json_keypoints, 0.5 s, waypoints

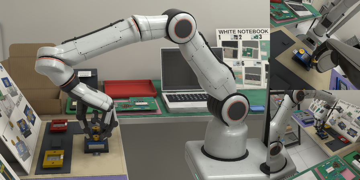R 528 91 60, 0 -1 -100, -99 -14 0, 16, tips 22 47 177, 34 84 178, 9 84 177, -14 61 79, -31 59 72. Base. Camera 549 1448 648, -10 -95 -31, -99 11 1
{"arm": {"points": [527.3, 92.6, 180.1, 545.5, 93.4, 60.2, 510.1, 88.5, 60.1], "thumb": [21.8, 47.1, 176.8], "index": [33.9, 84.3, 177.8], "middle": [8.7, 84.1, 177.2], "ring": [-14.2, 60.8, 79.2], "little": [-31.3, 59.5, 71.8]}, "base": [0.0, 0.0, 0.000]}

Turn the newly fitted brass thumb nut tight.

{"arm": {"points": [527.1, 90.0, 180.4, 544.8, 80.4, 60.3, 509.0, 100.4, 60.4], "thumb": [21.4, 44.5, 177.2], "index": [34.1, 86.7, 178.2], "middle": [8.7, 87.7, 177.6], "ring": [-14.4, 61.2, 78.7], "little": [-30.8, 59.4, 71.8]}, "base": [0.1, 0.0, 0.000]}
